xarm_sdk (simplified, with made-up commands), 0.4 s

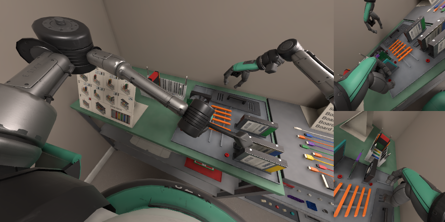R 635 -159 209, 7 4 -100, 41 91 6, 32, tips 15 23 124, 24 70 125, 6 70 126, -10 41 66, -21 39 59. L 332 -36 180, 0 0 -100, -97 25 0, 8, tips 15 -30 124, 15 -63 125, 6 -44 75, -10 -40 66, -21 -39 59. Base. Head 17 49. Camera 88 22 562, 61 19 -77, 28 -96 -1
right.set_servo_cartesian([634.9, -159.5, 208.8, 176.6, 2.7, 155.8])
right.set_gripper_position(280)
right.move_thumb(15.0, 23.3, 124.2)
right.move_index(24.0, 70.0, 125.5)
right.move_middle(5.9, 69.9, 125.6)
right.move_ring(-9.7, 40.6, 65.7)
right.move_little(-21.1, 39.0, 59.3)
left.set_servo_cartesian([332.1, -36.2, 179.7, 180.0, -0.1, -104.8])
left.set_gripper_position(74)
left.move_thumb(14.6, -30.1, 124.1)
left.move_index(15.3, -63.3, 125.3)
left.move_middle(6.1, -43.7, 74.7)
left.move_ring(-9.8, -40.0, 65.9)
left.move_little(-21.3, -39.4, 59.2)
base.move(0.0, 0.0, 0.0)
head.move(16.5, 48.7)

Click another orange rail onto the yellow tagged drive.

right.set_servo_cartesian([634.5, -158.9, 209.0, 176.5, 2.7, 155.8])
right.set_gripper_position(279)
right.move_thumb(14.9, 22.9, 124.4)
right.move_index(24.0, 70.7, 125.3)
right.move_middle(5.8, 70.5, 124.8)
right.move_ring(-9.7, 40.5, 65.6)
right.move_little(-21.0, 39.6, 58.5)
left.set_servo_cartesian([331.9, -35.7, 179.8, 180.0, -0.1, -104.7])
left.set_gripper_position(80)
left.move_thumb(14.4, -30.3, 124.8)
left.move_index(15.1, -63.6, 125.3)
left.move_middle(6.0, -43.6, 74.7)
left.move_little(-20.6, -39.5, 58.6)
base.move(-7.4, -86.0, -4.0)
head.move(16.5, 48.5)
